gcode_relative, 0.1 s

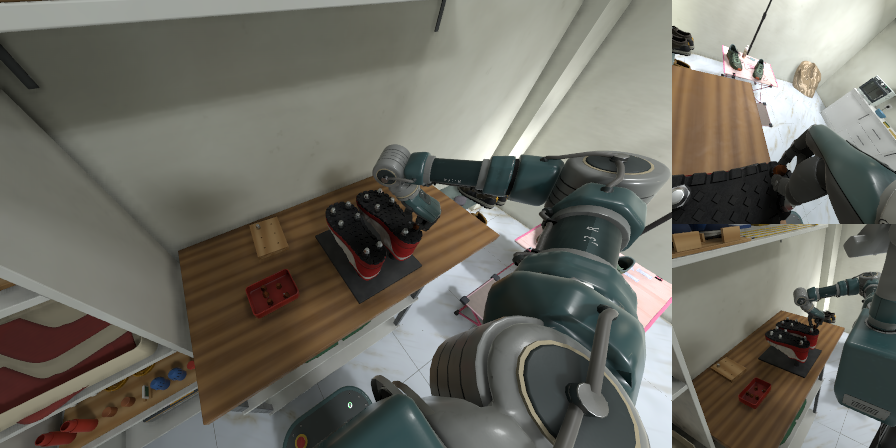R 365 -452 192, 0 0 -100, -68 -74 0, 4, tips 16 33 124, 16 59 125, 7 44 64, -10 41 57, -21 40 52. Base. Head -30 49. Camera 120 -45 681, 57 -33 -76, -50 -87 0

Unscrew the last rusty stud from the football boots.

G91 G1 X0.0 Y0.0 Z0.0 A0.1 B0.0 C11.8 S0.0
